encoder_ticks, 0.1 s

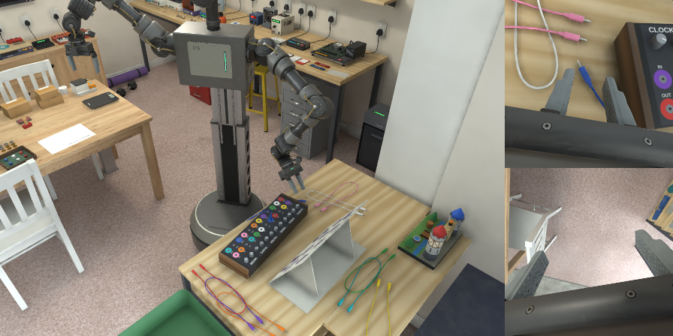R joints -4 135 8 109 -74 43 121, 372 -512 1388, 0 0 -100, 0 100 0, 110. L joints 56 53 -122 104 -38 -76 6, 382 493 863, 44 55 -71, 78 -63 0, 37. Torso joints 924. Base. Camera 1812 629 2115, -76 -20 -62, -24 97 -2
2004,3587,2142,3290,1205,2536,3419,110,2691,2647,660,3229,1613,1180,2113,37,924,0,0,2048

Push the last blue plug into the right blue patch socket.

2005,3586,2142,3292,1205,2535,3420,110,2694,2636,635,3217,1638,1185,2111,37,925,0,0,2048
